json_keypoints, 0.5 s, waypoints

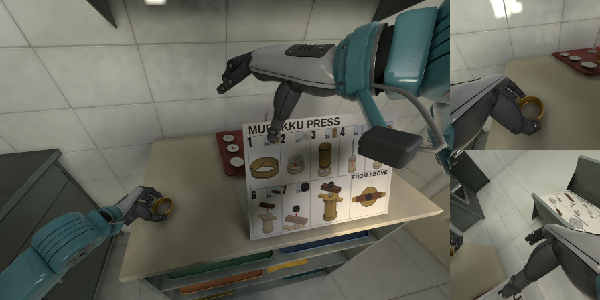R 425 -97 330, 49 21 -85, 63 58 51, 96, tips 15 -12 123, 21 106 124, 4 106 125. L 474 127 16, 16 -56 -82, -98 -21 -4, 36, tips 16 -12 124, 14 -81 125, 6 -45 63. Base. Head -10 40. Camera 183 -15 456, 75 -13 -64, -17 -98 0
{"right": {"points": [366.0, -122.0, 432.1, 387.7, -130.8, 300.9, 461.3, -63.2, 359.8], "thumb": [15.0, -12.0, 123.1], "index": [21.2, 105.7, 124.2], "middle": [4.1, 106.4, 125.3]}, "left": {"points": [455.6, 194.0, 114.2, 446.7, 121.1, 15.2, 501.7, 133.2, 17.4], "thumb": [15.6, -11.5, 124.3], "index": [14.4, -81.0, 125.3], "middle": [6.4, -44.7, 63.0]}, "base": [0.0, 0.0, 0.000], "head": [-0.175, 0.699]}

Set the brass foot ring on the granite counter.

{"right": {"points": [366.1, -122.1, 432.0, 387.8, -130.9, 300.8, 461.4, -63.3, 359.7], "index": [21.2, 105.6, 124.3], "middle": [4.0, 106.3, 125.3]}, "left": {"points": [455.4, 193.6, 113.4, 444.0, 120.3, 14.2, 503.8, 133.4, 16.5], "thumb": [15.7, -8.1, 124.3], "index": [14.5, -84.9, 125.5], "middle": [6.4, -44.7, 62.9]}}
